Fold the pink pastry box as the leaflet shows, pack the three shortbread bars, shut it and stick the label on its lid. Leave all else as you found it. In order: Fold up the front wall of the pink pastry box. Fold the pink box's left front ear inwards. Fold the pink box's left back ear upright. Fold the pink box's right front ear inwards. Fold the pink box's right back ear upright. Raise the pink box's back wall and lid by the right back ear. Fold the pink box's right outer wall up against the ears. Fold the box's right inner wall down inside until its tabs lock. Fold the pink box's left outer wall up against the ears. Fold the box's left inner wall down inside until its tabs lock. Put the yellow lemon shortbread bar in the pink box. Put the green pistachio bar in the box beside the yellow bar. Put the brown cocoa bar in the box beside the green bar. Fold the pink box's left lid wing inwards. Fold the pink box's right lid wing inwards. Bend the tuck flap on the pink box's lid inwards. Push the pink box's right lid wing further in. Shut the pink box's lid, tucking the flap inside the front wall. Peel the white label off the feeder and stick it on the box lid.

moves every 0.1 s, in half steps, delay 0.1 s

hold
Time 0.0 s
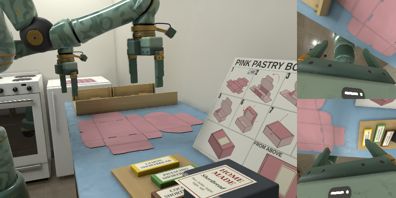C511 R496529440500600500560500420110e426492433 L416548522500600500560500420110e344497516

Le500500509
Le498498520
hold
hold
hold
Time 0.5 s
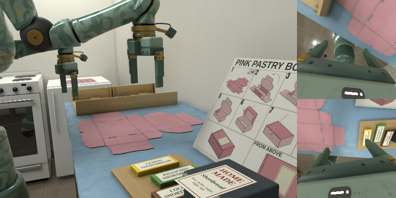C511 R496529440500600500560500420110e426492434 L417548522500600500560500420110e344497519

R498498499
B499498499
B497492497
B494484493
B491477490
B488471488
B486467486
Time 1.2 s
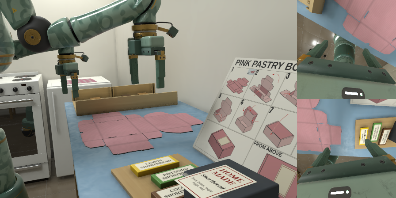C511 R498529430500600500558500418110e428492422 L420548513500600499558500418110e348497509

L498498499 B486464485
B485463484
B485463485
B485464485
B487468486
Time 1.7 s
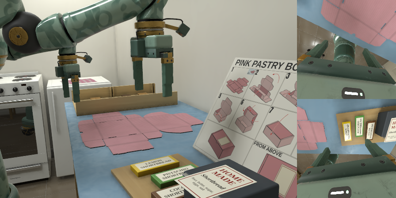C511 R501529402500600500553500415110e431492398 L428548489500600500553500415110e356497489

B489473488
B492479491
B495486494
B497493497
hold
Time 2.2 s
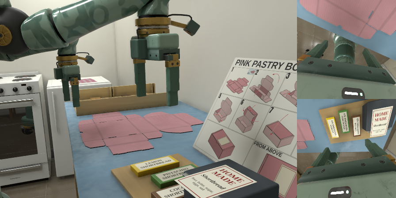C511 R502529384500600500550500414110e432492385 L432548474500600500550500414110e359497479

hold
hold
hold
hold
hold
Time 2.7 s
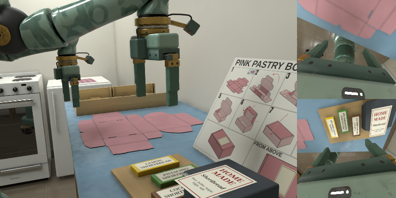C511 R502529384500600500550500414110e432492385 L432548475500600500550500414110e359497479

hold
hold
Le502496529
Le508490564
Le512484585
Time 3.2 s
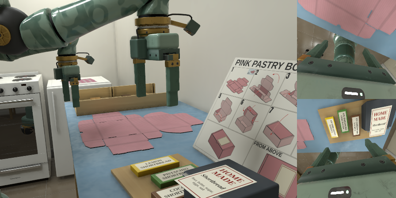C511 R502529384500600500550500414110e432492385 L432548474500600500550500414110e360496485

L499500502e518476588
Le523468586
Le529460580
Le533456576
Le537450569
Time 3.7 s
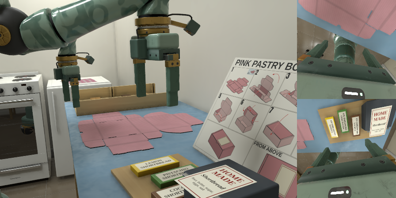C511 R502529384500600500550500414110e432492385 L432548474500600500550500413110e367488506

Le539446561
Le543440554
Le545438546
Le548436538
Le548434529
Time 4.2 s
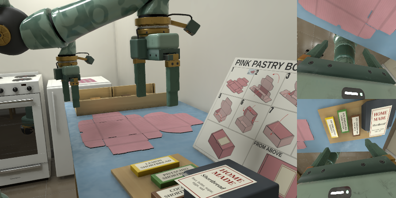C511 R502529384500600500550500414110e432492385 L432548474500600500550500413110e378473519

L499498502e544440520
Le526464510
L500498500
hold
hold
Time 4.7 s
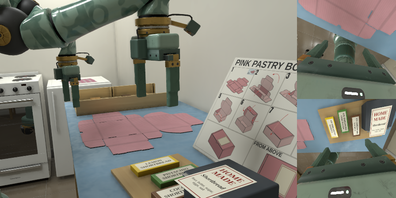C511 R502529384500600500550500414110e432492385 L432548475500600500550500413110e384464522

hold
Re500496521
R500498500e499486555
Re502474579
R500498500e506464584
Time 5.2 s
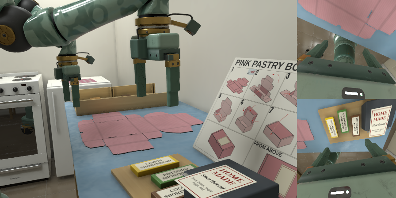C511 R502529384500600501550501413110e432489395 L432548475500600500550500413110e384465522

Re509456583
Re514450578
Re517446572
R500498500e520442564
Re522438556
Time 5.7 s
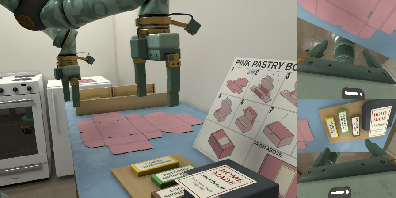C511 R502529384500600501550501414110e436476414 L432548475500600500550500413110e384465522

R500498500e526436549
Re527434542
R499498497e529432534
Re521446523
R500498500
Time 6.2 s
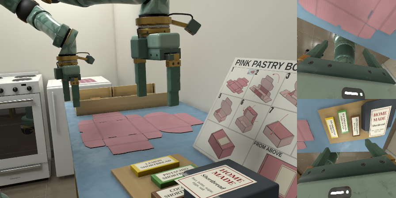C511 R502529384500600500550501414110e443460424 L432548475500600500550500413110e384465522

hold
hold
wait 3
R498498499e500502504 Le500502504
Re500508504 L498498499e501506507
Re496522503 Le502508508
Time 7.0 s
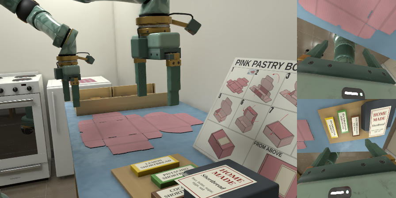C511 R502529384500600500550500414110e443460424 L432548475500600500550500413110e384465522

Re489540496 Le502508508
Re488546493 Le502510508
R498498499e491540495 Le503510511
Re496536500 L500498500e503512511
Re497536501 Le505514512
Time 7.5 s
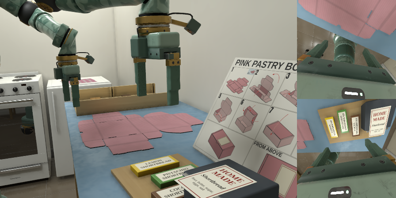C511 R502529384500600500550500414110e441470423 L432548474500600500550500413110e385468525

Re500538500 Le505516512
Re502536501 Le505516512
Re503534502 Le507516513
Re504534505 L498498499e507518513
Re506534506 L500498500e508518514
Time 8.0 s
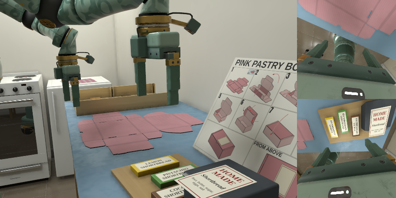C511 R502529384500600500550500414110e442480424 L432548475500600500550500413110e387472528

Re508534507 Le508518514
Re510534506 Le509518512
Re510530506 Le509516512
Re510528506 Le509516512
Re512528507 L500498500500498500500e509516512
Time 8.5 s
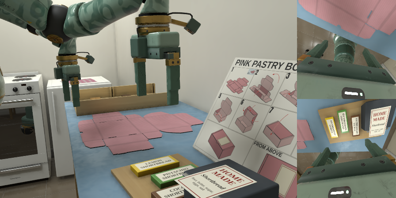C511 R502529384500600500550500414110e444488426 L432548475500600500550500413110e389477531

Re514528508 Le509516512
Re514526508 Le510516510
Re514524508 L498500499e510516510
Re513522510 L499500497e511514509
Re515520511 Le511512509
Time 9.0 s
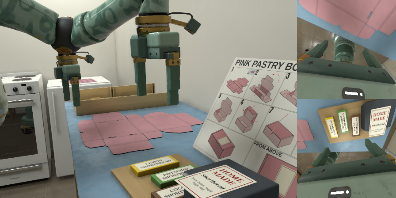C511 R502529384500600500550500414110e448495428 L432548475500600500550500414110e391481534

R500498500500500500500e515518511 Le511512509
Re515516511 Le511514509
R498500499e515516511 Le510514508
Re515514511 Le510512508
Re515514511 Le510510508
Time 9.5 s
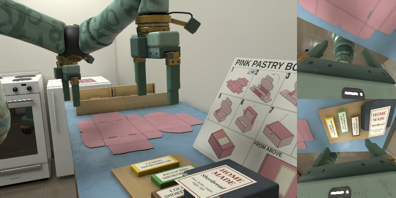C511 R502529384500600500550500414110e452499430 L432548475500600500551500414110e394485536

Re515512511 Le510510508
Re515510511 Le510512508
Re515508511 Le510512508
Re515508511 Le510510506
Re513508510 L500500500e509508505
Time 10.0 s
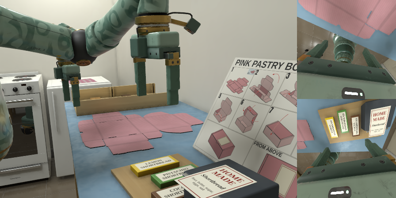C511 R502529384500600500550500414110e456502433 L432548475500600500550500414110e397488538

Re510506508 Le507508504
R498500499e508506507 Le505506503
R498502499e507506504 L498502499
Re505504503
hold
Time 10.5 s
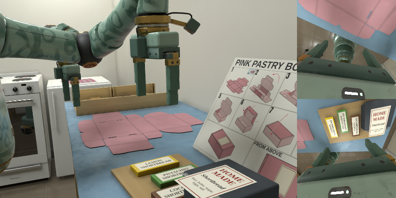C511 R502529384500600500550500414110e458503434 L432548475500600500550500414110e398489539

hold
hold
hold
hold
R522522514506500485466 L497508505500516500460
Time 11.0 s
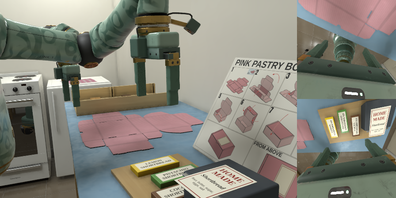C511 R502529384500600500550500414110e458503434 L432548475500600500550500414110e398489539

R544542527510500469500e488574493 L495516513499530502460
R555554533512500463500e481596485 L494520515499536502460
R557554534513502464500e478618462 L494520515498538499460
R557552534514502462500e474642431 L494520515498538499460
R552550534514500462500e469660391 L492520514500536500461
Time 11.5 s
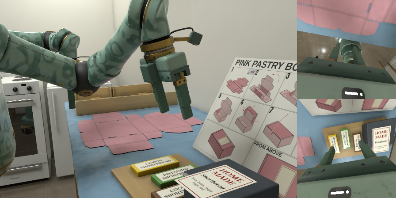C511 R516542392529595509548493413076e454530426 L430553478500600499521499402028e394497542

R534542546515502465500e459656360 L493518512500534500500
R508538559516502472500e445626369 L494518515500534500500
R492538569515502474500e426574447 L492520514500534500500
R494534572517504470500e410536518 L491520516500536500500
R489524577514504478500e424524522 L493520517500536500500
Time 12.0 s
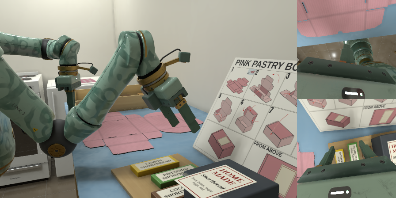C511 R519553409556581519543491410076e437556408 L429558483499600499485499401000e390503544

R476516580506502494500e456522489 L494518515500536500500
R467514580500500504500e481522469 L493518512500536500500
R461514582499500506500e496516466 L492520514500538500500
R461516582498500508500e494508485 L493520517500538500500
R461516582498498508500e492500507 L493520517500536500500
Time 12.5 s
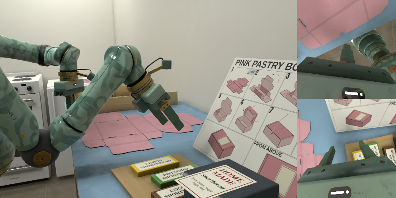C511 R512556428554582518542492410076e431560403 L427563486499600499456498410000e385510546

R463514583498498508500e497498510 L494520515500536500500
R462514580498500508500e496496516 L494520515500536500500
R464514581499500506500e504494514 L494518515500536500500
R463514583499500506500e505490516 L494518515500538500500
R459518582496496511500e506486522 L492520514500538500500
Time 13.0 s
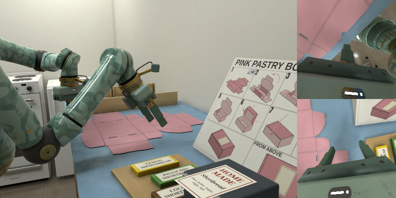C511 R502560451549586516542493410076e431558407 L426568490498600499428498430000e380515547

R454526587496490516500e515482522 L494520515500536500500
R450532589494486519500e513480530 L494520515501536498500
R450532589494486519500e508476539 L494520515500536500500
R449530591496486520500e513472539 L492518514500536500500
R449530591496486520500e513468542 L492518514500536500500
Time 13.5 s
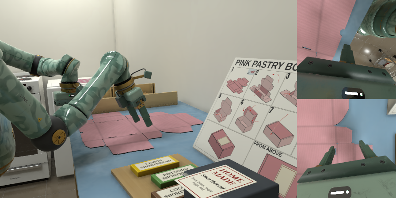C511 R490568474532593515553495415076e434552416 L424574495498600500409498458000e375520547

R450532589494486519500e511462545 L495512509500526500500
R450532589494486519500e515456547 L498506503500512500500
R464522565497490514500e514464533
R485508526501496507500
hold
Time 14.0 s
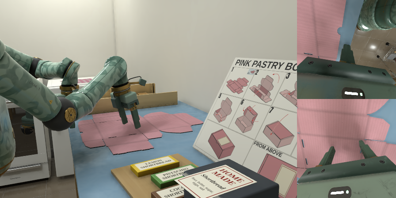C511 R480575493518598512560499420076e437544425 L424576496498600500405498469000e373522547

hold
hold
hold
L500498500
R503498502499496497500
R513494505497488489500
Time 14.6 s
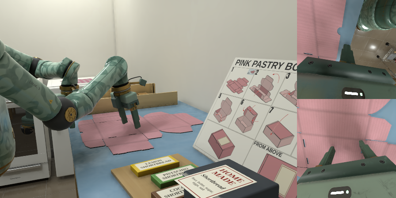C511 R480575492518597513561500420076e437544425 L424576496498600500405498469000e373522547

R526490507494476478500
R539484512490464469500
R549476518486454460500
R562466525480444450500
R568458533473436441500
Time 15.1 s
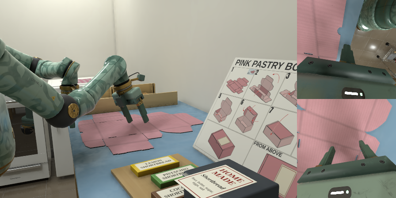C511 R490571496539591513578475443076e440541426 L424576496498600500405498469000e373521547

R572444543466428433500e528482499
R571432549458422424500
R568422559446416415500
R558412569436414409500
R544406577428414403500
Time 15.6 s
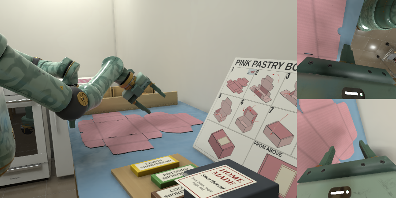C511 R509554509578557525554418519076e447535427 L424576496498600500405498469000e373522547

R527408584420418396500e534470496
R512416585414420388500e539468496
R496428585409424383500e535466494
R483448580407430379500e533466493
R473470570406434377500
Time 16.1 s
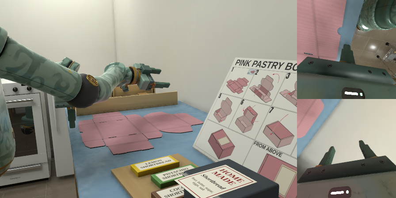C511 R513533531579509561445466576076e456526426 L424575496498600500405498469000e373521547

R472494555404438376500
R476514539409442376500
R484534521412444378500
R493550501416446384500
R505558482421448392500
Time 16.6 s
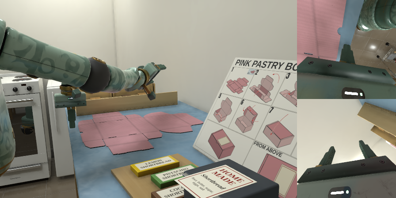C511 R508535542540507591451586515076e464516424 L424576496498600500405498469000e373522547

R519562465426448399500e520474488
R529560452431452411500e520474488
R534552443438454422500e519470490
R540546436442458431500e517470491
R540536436449462444500e513474493
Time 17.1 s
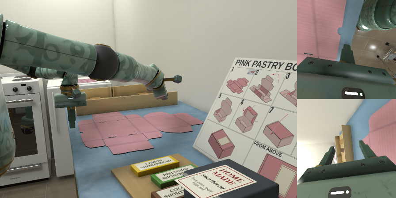C511 R514551531519542588537580453076e469509421 L424576496498600500405498469000e373522547

R540530437457468453500e513478493
R534522448465474464500
R528512458473480474500
R516508472481488485500
R509502484490494492500
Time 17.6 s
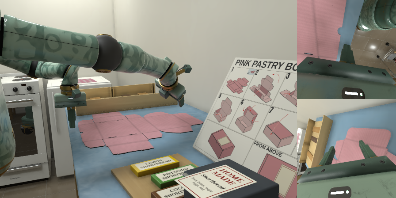C511 R523557517517564575573543447076e471505420 L424576496498600500405498469000e373522547

hold
hold
hold
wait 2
R498498499
hold
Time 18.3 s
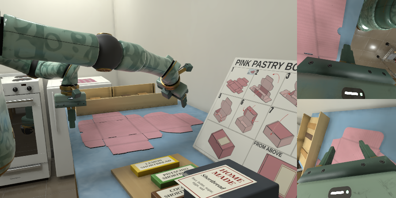C511 R524557516517565574574541447076e471505420 L424576496498600500405498469000e373522547

hold
hold
R468508487486504501500
R437520469471506502500e530422471
R422532452466508504500e519408483
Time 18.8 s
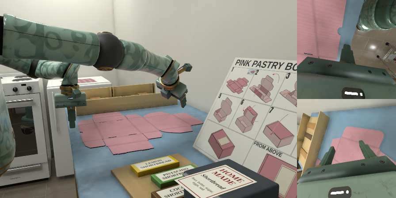C511 R517559514518572567573536442076e475497416 L424576496498600500405498469000e373522547

R420534446462510506500e503426499 L497498501
R418534450462510506500e495450504
R416534453460510505500e492472507
R416532453461510504500e492490510
R416530453463510505500e492502514
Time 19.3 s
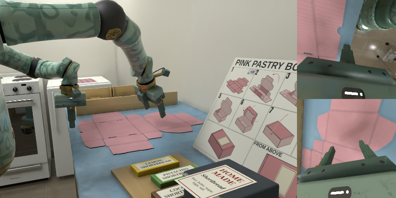C511 R498567502519589541567519428076e474485417 L424575496498600500405498469000e373521547

R415532455462510506500
R419530457462508506500e481508530
R441520470473506503500e487510520 L500498500
hold
R495500497
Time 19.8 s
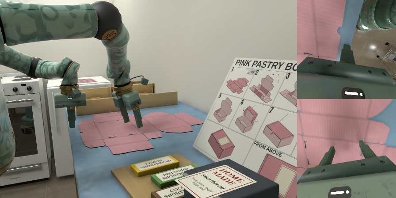C511 R480574493518597514561500420076e472486421 L424575496498600500405498469000e373521547

hold
hold
hold
R498508503 L502506501
R499516506 L503514504
R500518504 L503514504
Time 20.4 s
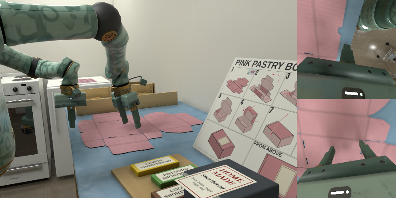C511 R480576493518598513561500421076e471488422 L424577496498600500405498469000e373522547

R500514500 L501510503
R498514499 L500510500
R498514499 L499510497
hold
L502502501
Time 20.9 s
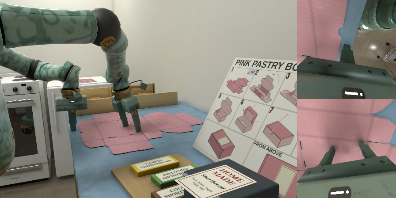C511 R480578493518597514561500420075e471489423 L424579496498600500405498469000e372524546

hold
hold
R498516499 L509502505500494500500
R500518500 L515500506500490500500
R500520500 L521500507500492500500
L519500506497496498500
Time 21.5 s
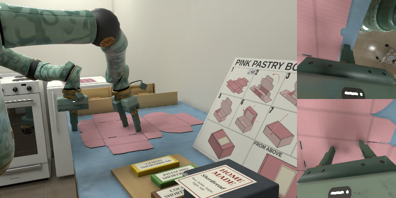C511 R480578493518597514561500420075e471490422 L426579497498600500406498465000e374523546

L513498505486498492500
L507496504474500485500
R498520499 L507494504474502476500
R498520499497498501500 L507492504481504469500
L506486506494508465500
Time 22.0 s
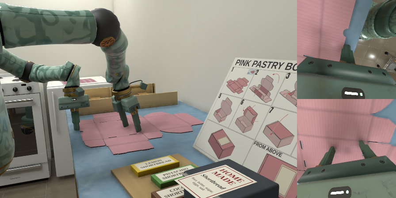C511 R480578493518597514561500420075e471490423 L428578497512598482406505466000e361526548

L506480506506512464500
L509474505513510464500
L513468505515506465500
L521460507511502472500
L533458511507500479500
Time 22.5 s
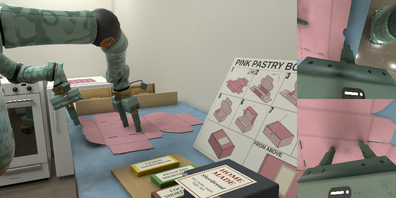C511 R480578493518597514561500420075e471490422 L430572498540591488410536474000e351527549

L547464515500498491500
L557474518495494502500
L562486521491486504500
L563494523488480500500
L560502524
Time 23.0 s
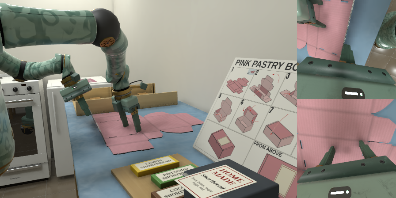C511 R480578493518597514561500420075e471490423 L442565502543590487414536465000e359525549

L558512523497494501500
L553524520
L545532518499500502500
L533536514498500503500
L524536511500500504500e516520484
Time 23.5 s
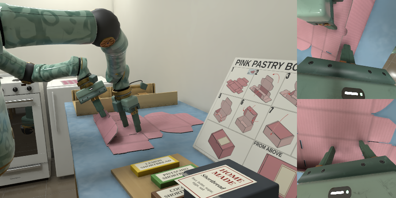C511 R480578493518597514561500420075e471490423 L454570506542590486414534462000e367528546

L514528508
L511526509
hold
hold
L508520507
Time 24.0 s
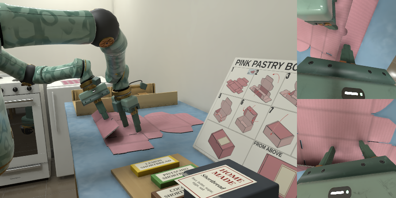C511 R480578493518597514561500420075e471490423 L455571506541590486414534462000e367529545

hold
hold
hold
hold
hold
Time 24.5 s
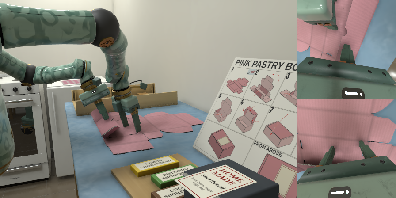C511 R480578493518597514561500420075e471490423 L456572507541590486414534462000e368529545

hold
hold
L504514505
hold
hold
